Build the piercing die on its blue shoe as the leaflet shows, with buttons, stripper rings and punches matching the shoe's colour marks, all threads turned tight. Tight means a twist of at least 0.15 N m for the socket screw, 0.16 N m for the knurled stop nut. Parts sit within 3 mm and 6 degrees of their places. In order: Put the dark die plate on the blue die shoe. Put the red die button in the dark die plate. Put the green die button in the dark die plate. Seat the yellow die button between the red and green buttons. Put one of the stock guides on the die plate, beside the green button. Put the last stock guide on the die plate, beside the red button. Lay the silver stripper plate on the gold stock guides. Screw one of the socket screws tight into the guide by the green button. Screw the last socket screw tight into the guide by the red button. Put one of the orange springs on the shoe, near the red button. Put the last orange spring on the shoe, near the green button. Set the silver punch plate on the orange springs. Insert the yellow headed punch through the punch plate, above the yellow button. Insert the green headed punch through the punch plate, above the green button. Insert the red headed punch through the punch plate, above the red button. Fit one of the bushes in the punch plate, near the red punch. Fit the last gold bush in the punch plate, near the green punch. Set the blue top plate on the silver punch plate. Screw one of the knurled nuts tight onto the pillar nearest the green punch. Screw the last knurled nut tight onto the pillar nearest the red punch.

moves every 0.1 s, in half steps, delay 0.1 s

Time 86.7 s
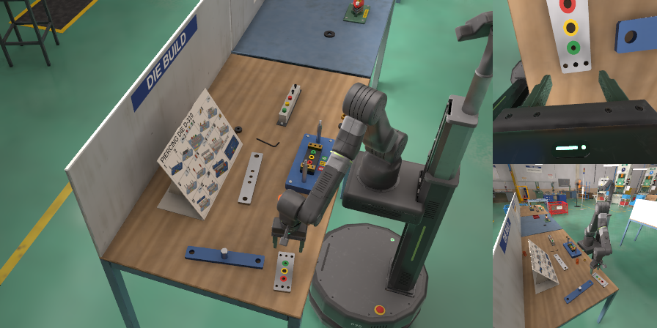C545 R526860503500600501402499520076e579735541

R485522441
R492524466497498501500
R494518485
R498508496
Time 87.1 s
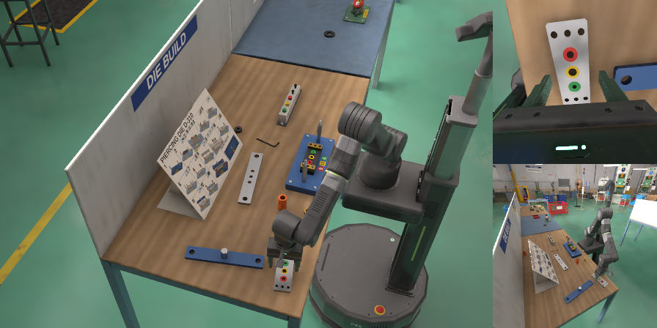C545 R522865489500600501402500518076e575743531

hold
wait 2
R502498501
hold
R503496502
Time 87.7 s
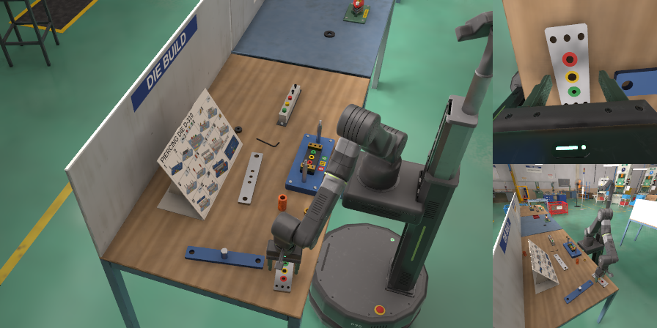C545 R522866488500600500402500518076e575744531

hold
hold
hold
R502508501500498500500
R504514500
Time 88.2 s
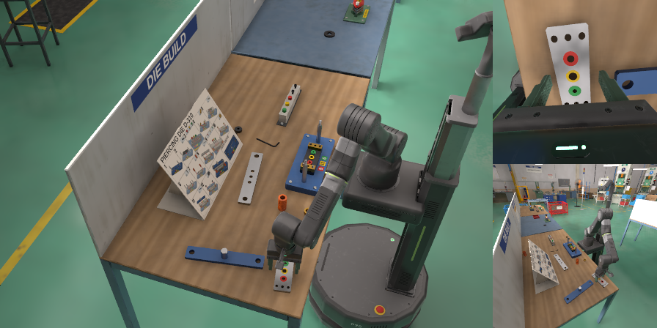C545 R523866488500600500402500518076e575744531

R504514500500498500500
R503508499
hold
hold
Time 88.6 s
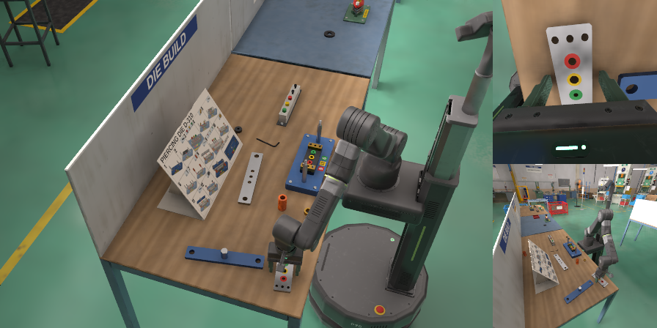C545 R523869488500600500401500517076e574745530

hold
R501498503500500500460
R501500503500500500460
R502500501500500500460
hold
R502498501500500500460
R501498503500500500490
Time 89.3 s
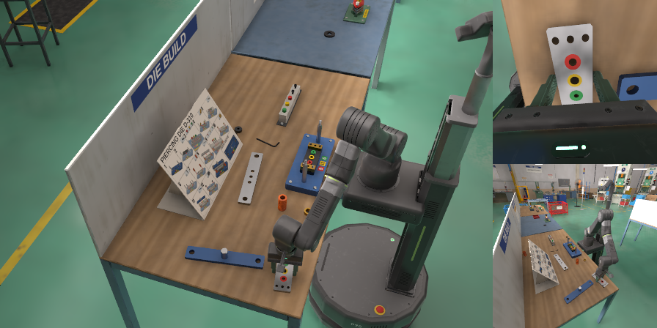C545 R523869488500600500401500517056e574745530

R501492503500500500490
R501482503500500500490
R505464516
R512446544499502502500
